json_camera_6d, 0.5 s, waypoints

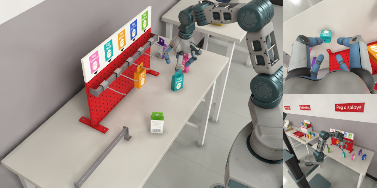R 172 -150 1489, -10 65 75, -99 -17 2, 66, tips 0 -42 158, 43 0 158, 0 43 157, -43 0 157. Base. Camera 1073, 0 -74 -67
{"arm": {"position": [0.172, -0.150, 1.489], "rotation": [-0.141, 0.739, -0.659, -0.985, -0.170, 0.020], "gripper": 0.066, "thumb": [0.000, -0.042, 0.158], "index": [0.043, 0.000, 0.158], "middle": [0.000, 0.043, 0.157], "ring": [-0.043, 0.000, 0.157]}, "base": [0.000, 0.000, 0.000]}

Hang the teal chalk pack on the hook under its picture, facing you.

{"arm": {"position": [0.181, -0.139, 1.526], "rotation": [-0.190, 0.731, -0.656, -0.979, -0.192, 0.069], "gripper": 0.066, "thumb": [0.000, -0.043, 0.157], "index": [0.043, 0.000, 0.158], "middle": [0.000, 0.043, 0.157], "ring": [-0.043, 0.000, 0.158]}, "base": [0.000, 0.000, 0.000]}
